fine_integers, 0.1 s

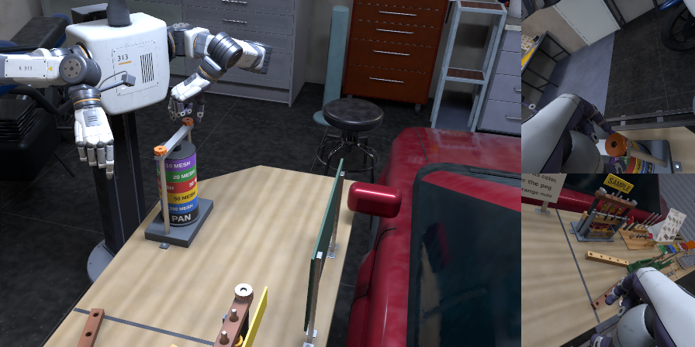R 590 -361 298, -1 0 -100, 95 -32 -1, 27, tips 15 18 124, 15 76 125, 6 44 74, -10 40 66, -22 39 60. L 501 -71 296, 0 -1 -100, 51 86 -1, 27, tips 15 -18 124, 15 -76 125, 6 -44 74, -10 -40 65, -21 -39 59. Base. Camera 1562 -799 917, -61 59 -53, 68 73 3
59009,-36056,29790,-25542,-18267,104,2698,1466,1791,12427,1518,7609,12527,607,4368,7390,-1010,3998,6566,-2168,3930,5969,50129,-7116,29609,-8264,-30305,118,2664,1520,-1796,12432,1526,-7567,12548,632,-4353,7410,-988,-4048,6547,-2128,-3924,5923,0,0,0

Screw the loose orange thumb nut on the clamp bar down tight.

59010,-36047,29794,-25543,-18267,106,2723,1482,1784,12425,1568,7539,12517,584,4363,7366,-1012,4001,6581,-2148,3933,5968,50167,-7079,29559,-7331,-30552,125,2693,1502,-1715,12404,1520,-7553,12549,633,-4385,7377,-990,-4046,6617,-2141,-3929,5890,-5,11,4
